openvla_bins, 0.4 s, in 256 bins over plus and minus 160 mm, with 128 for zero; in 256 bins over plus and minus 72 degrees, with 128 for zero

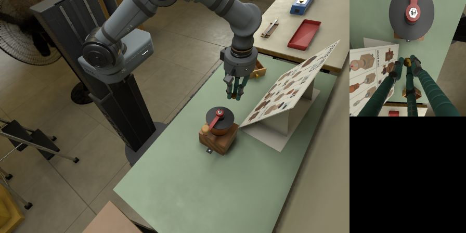R 236 -86 740, 15 58 80, -97 23 2, 23. Base. Camera 759, -15 -59 -80

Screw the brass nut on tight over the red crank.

85 144 69 124 114 110 35 128 128 128
